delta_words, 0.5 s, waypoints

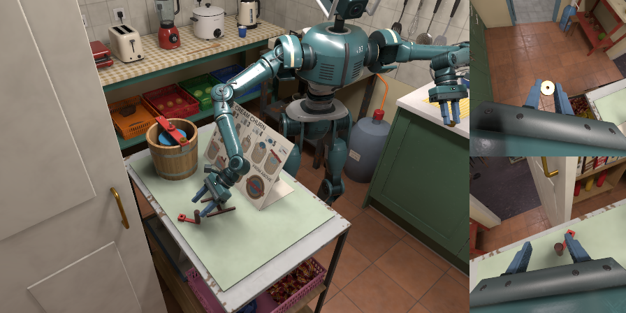R -130 895 788, -69 64 -34, -43 1 90, 65. L 746 643 953, 9 72 -69, -99 0 -14, 25. Base. Camera 1835, 0 64 77, 100 0 0

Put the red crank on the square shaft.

R left 9 down 41 away 16 cw 2 close 16 L right 0 close 25 B500500500
